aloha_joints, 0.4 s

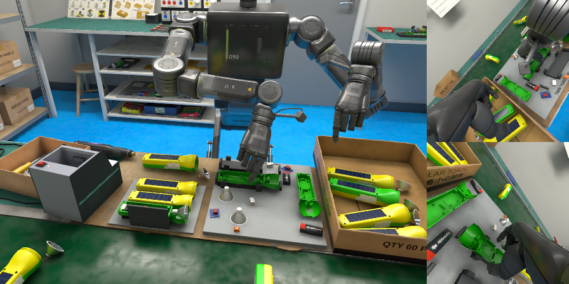R joints 81 3 -92 86 37 -96 81, 518 38 809, -1 -24 -97, 100 -6 1, 32, tips 15 14 124, 15 79 126, 7 44 74, -10 39 64, -21 39 59. L joints 36 41 -5 121 56 -99 7, 458 271 919, 0 0 -100, -91 42 0, 39, tips 15 -10 124, 15 -83 125, 6 -44 74, -10 -40 66, -22 -39 60. Torso joints 232. Camera 1252 2 1322, -86 -9 -50, -10 99 1
[0.623, 0.723, -0.094, 2.116, 0.971, -1.727, 0.130, 0.40, 0.015, -0.010, 0.124, 0.015, -0.083, 0.125, 0.006, -0.044, 0.074, -0.010, -0.040, 0.066, -0.022, -0.039, 0.060, 1.418, 0.059, -1.602, 1.493, 0.651, -1.669, 1.411, 0.33, 0.015, 0.014, 0.124, 0.015, 0.079, 0.126, 0.007, 0.044, 0.074, -0.010, 0.039, 0.064, -0.021, 0.039, 0.059, 0.232]

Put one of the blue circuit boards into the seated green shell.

[0.623, 0.723, -0.095, 2.116, 0.971, -1.727, 0.129, 0.40, 0.015, -0.010, 0.124, 0.015, -0.083, 0.125, 0.006, -0.044, 0.074, -0.010, -0.040, 0.066, -0.021, -0.039, 0.059, 1.424, 0.059, -1.595, 1.498, 0.657, -1.678, 1.408, 0.34, 0.015, 0.014, 0.124, 0.015, 0.079, 0.126, 0.007, 0.044, 0.073, -0.010, 0.040, 0.066, -0.021, 0.039, 0.059, 0.232]
